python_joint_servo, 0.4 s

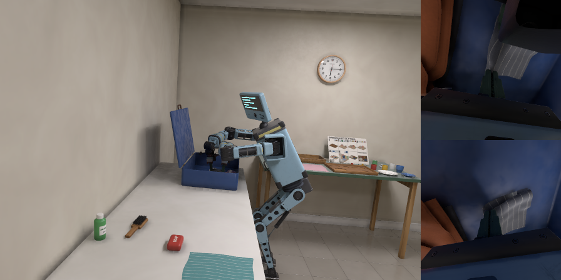R joints 124 -1 -109 68 -78 90 68, 522 -8 40, -11 -26 -96, 0 -97 26, 2. L joints 110 23 -92 115 73 -74 94, 424 -6 39, 10 -26 -96, 1 -97 26, 3. Torso joints 373. Base. Camera 303 2384 662, 10 -98 -16, -99 -11 6
right.servo_j([2.163, -0.022, -1.909, 1.191, -1.364, 1.571, 1.187])
right.gripper.move(0.002)
left.servo_j([1.922, 0.405, -1.603, 2.005, 1.280, -1.289, 1.643])
left.gripper.move(0.003)
torso.move(0.373)
base.move(0.000, 0.000, 0.000)

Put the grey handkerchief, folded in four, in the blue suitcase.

right.servo_j([2.149, -0.044, -1.913, 1.163, -1.369, 1.567, 1.184])
right.gripper.move(0.000)
left.servo_j([1.912, 0.427, -1.608, 2.016, 1.270, -1.281, 1.634])
left.gripper.move(0.005)
